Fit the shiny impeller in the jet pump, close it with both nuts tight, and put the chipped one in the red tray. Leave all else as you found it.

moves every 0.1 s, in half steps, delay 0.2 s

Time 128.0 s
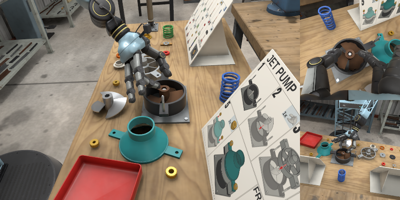C539 R505610414561570463448500415048t500463676i530625657m500535678r470625657e386483479

R500520500
hold
hold
Rt500502500m500499500
Rt500505500m500495500
Rt500509500m500492500
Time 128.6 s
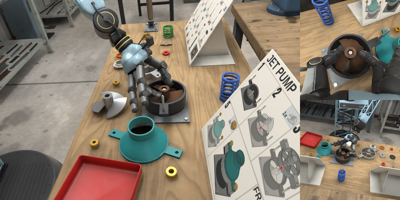C539 R506618414561570463448500415048t500463676i530625657m500535678r470625657e391490481

Rt500501500m500498500
Rt500509498i500497502m500488497r500497503
Rt500518494i500493506m500472490r500493506
Rt500529488i500493506m500457480r500493506
Rt500529487i500492506m500456477r500492506
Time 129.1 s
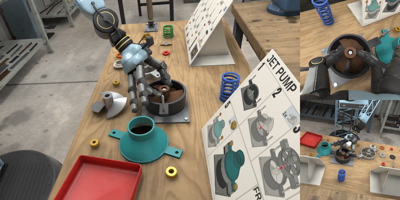C539 R506618414561570463448500415035t500470675i530623658m500528677r470624658e391490481

Rt500531487i500492506m500454477r500492506
R499496501t500530488i500492506m500455477r500492506
R499490501t500529488i500492505r500492505
R500480500i500492505m500456478r500492505
R500468500t500528488i500492505r500492505
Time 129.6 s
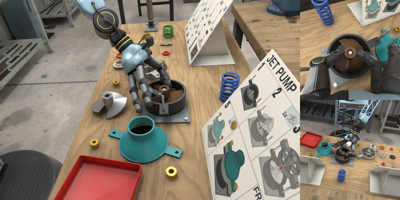C539 R506618414561570463448500415030t500473675i530611667m500526677r470612667e391490481

R499460501t500527489i500492505m500457479r500492505
R499454501i500492504r500492504
R500452500
R500450500
R500448500t500525490i500496501m500460481r500496502
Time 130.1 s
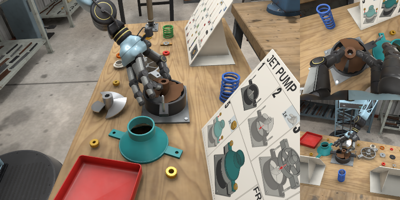C539 R506609414561570463448500415029t500473674i530599674m500526677r470599674e388484479

R499454501m500461482
R497472500t500524491i500498501m500462483r500497501
Rm500463483
hold
Rt500523491m500465484
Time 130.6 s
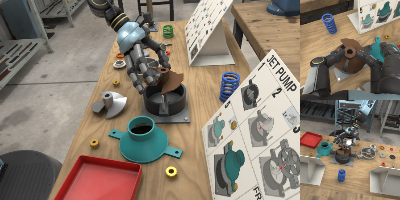C539 R506600414561570463448500415029t500473675i530595676m500525677r470594676e383477476

R501492501499500499500m500466485
R512470508t500522492
R526446519500498497500
R548442531501496499500
R569460543500494500500e516498480
R582488553499494499500e532524489
